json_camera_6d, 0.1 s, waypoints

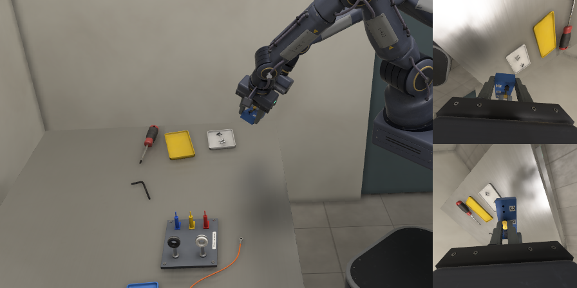R 123 -120 1583, -49 81 33, 80 56 -19, 10. L 99 -88 1546, -16 56 81, -82 -53 21, 44. Camera 847, -6 -86 -51
{"right": {"position": [0.123, -0.120, 1.583], "rotation": [0.343, -0.175, 0.923, 0.804, 0.563, -0.192], "gripper": 0.010}, "left": {"position": [0.099, -0.088, 1.546], "rotation": [-0.549, 0.632, -0.547, -0.820, -0.534, 0.206], "gripper": 0.044}}

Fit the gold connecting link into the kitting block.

{"right": {"position": [0.120, -0.113, 1.586], "rotation": [0.343, -0.176, 0.923, 0.804, 0.563, -0.192], "gripper": 0.000}, "left": {"position": [0.099, -0.088, 1.545], "rotation": [-0.547, 0.629, -0.552, -0.820, -0.535, 0.203], "gripper": 0.034}}
